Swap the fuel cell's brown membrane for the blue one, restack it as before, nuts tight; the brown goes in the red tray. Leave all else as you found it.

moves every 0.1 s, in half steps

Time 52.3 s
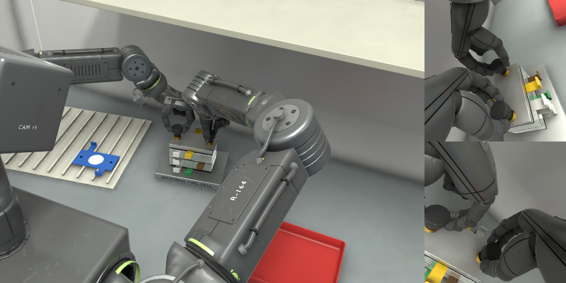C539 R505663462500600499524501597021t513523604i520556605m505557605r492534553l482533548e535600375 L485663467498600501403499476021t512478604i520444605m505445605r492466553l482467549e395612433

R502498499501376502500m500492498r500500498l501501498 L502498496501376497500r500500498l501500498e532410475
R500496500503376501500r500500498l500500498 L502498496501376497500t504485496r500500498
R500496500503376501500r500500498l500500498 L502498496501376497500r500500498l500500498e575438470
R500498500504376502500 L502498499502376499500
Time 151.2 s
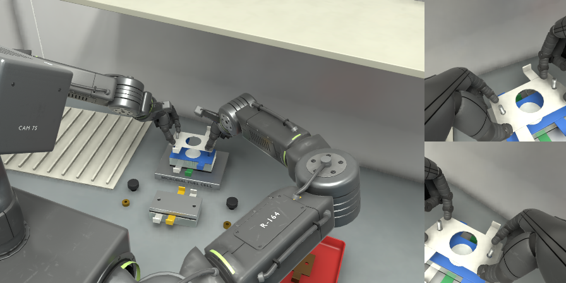C539 R506667461463593508521500598021t513516605i513563606m505536562r492534556l482533550e548615367 L484668466537592492478500402021t512484605i513437605m505464562r491466556l482467550e391606432

R500508500 L499512498
R499518498 L499522498
R499526498 L497530499
R499528498e497508506 L499536498i500499500e511514503
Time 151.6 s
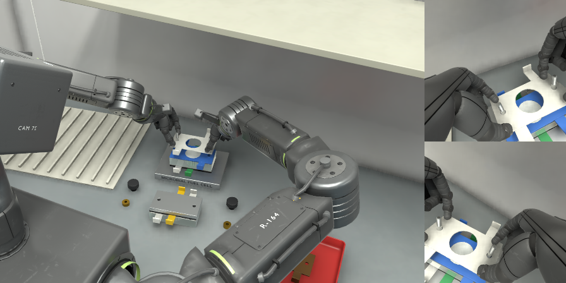C539 R506670461463593508521500598021t513516605i513563606m505536562r492534556l482533550e548616367 L484670466537593492478500402021t512484605i513437605m505464562r491466556l482467550e391607432

R499530498 L499536498
R499530498 L499536498
R499530498500502500500 L499534498
R499526498 L499532498i499499500
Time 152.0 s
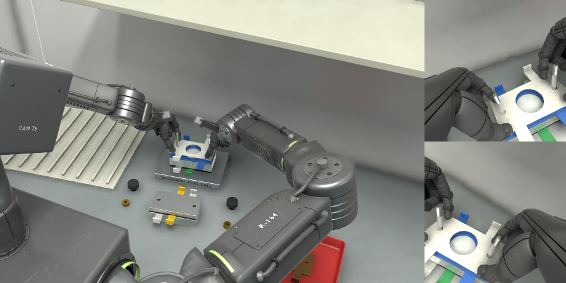C539 R506675461463593508521500598021t513516605i513563606m505536562r492534556l482533550e548618368 L484675466537592492478500402021t512484605i513437605m505464562r491466556l482467550e392609433

R499518498i499501500
L499514498t500501500
hold
hold
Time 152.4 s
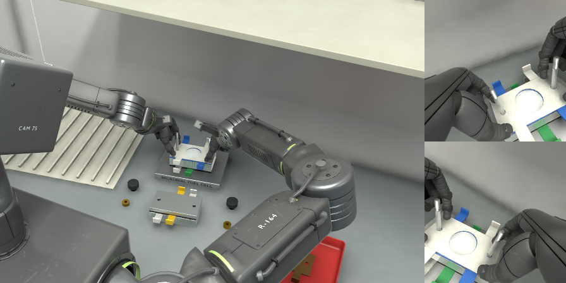C539 R506677461463593508522500598021t513516605i512563606m505536562r492534556l482533550e548619368 L484677466537593492478500402022t513484605i512437605m505464562r491466556l482467550e392611433

Ri500500499
hold
R506492499t499494499i500505499 L495496499t500507500i500492500
R516478495t499487499i500510500 L487480501t499515499i500485499
R525460490t499482499i500515500 L477460500t499520499i500477499
